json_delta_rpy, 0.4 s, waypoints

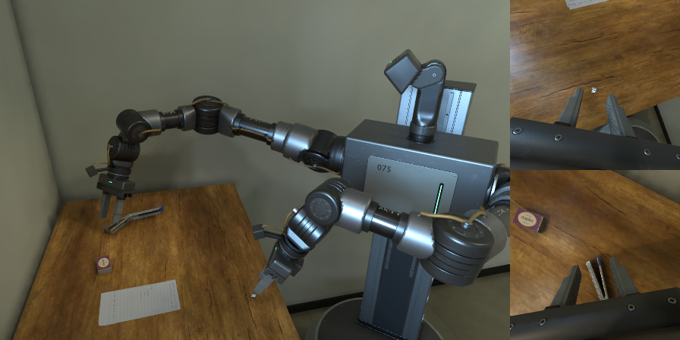R 460 -768 53, 42 -1 -91, -3 -100 0, 45. L 469 -234 53, 14 -48 -87, -96 -27 0, 36. Camera 1093 123 698, -77 -46 -44, -52 86 0

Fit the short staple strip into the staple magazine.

{"right": {"position": {"x": 16.0, "y": -7.6, "z": -34.5}, "rotation": {"roll": -0.1, "pitch": 0.2, "yaw": 0.2}, "grip": 0.09}, "left": {"position": {"x": 4.9, "y": -19.8, "z": -34.7}, "rotation": {"roll": 0.0, "pitch": 0.0, "yaw": -0.1}, "grip": 0.14}}
